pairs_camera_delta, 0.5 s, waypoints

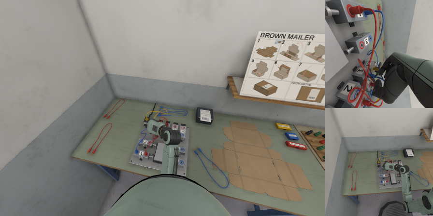R -32 122 800, 19 -7 98, -97 -17 17, 7, tips 22 37 129, 24 75 130, 8 52 89, -13 48 80. Base. Head 7 46. Camera 755, 0 -70 -72

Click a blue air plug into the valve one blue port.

position x=+0 y=+2 z=+2 grip=-7 thumb thumb_x=+0 thumb_y=+5 thumb_z=+0 index index_x=+1 index_y=-10 index_z=+0 middle middle_x=+0 middle_y=+0 middle_z=+0 ring ring_x=+0 ring_y=+0 ring_z=+0 | base forward=+0 left=+0 turn_left=+0.0
